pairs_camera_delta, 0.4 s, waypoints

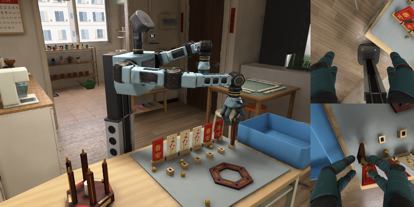R 396 90 1180, 2 95 32, -95 11 -28, 28, tips 19 -22 131, 19 22 131, -19 22 131, -19 -22 131. L 298 -129 1416, 1 95 32, -37 30 -88, 112, tips 19 66 131, 19 -66 131, -19 -66 131, -19 66 131. Base. Camera 620, -1 -95 -32

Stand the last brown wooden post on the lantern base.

R: position x=+0 y=+1 z=+1 grip=-28 thumb thumb_x=+0 thumb_y=+11 thumb_z=+0 index index_x=+0 index_y=-11 index_z=+0 middle middle_x=+0 middle_y=-11 middle_z=+0 ring ring_x=+0 ring_y=+11 ring_z=+0 | L: position x=+0 y=+0 z=+0 | base forward=+0 left=+0 turn_left=+0.0
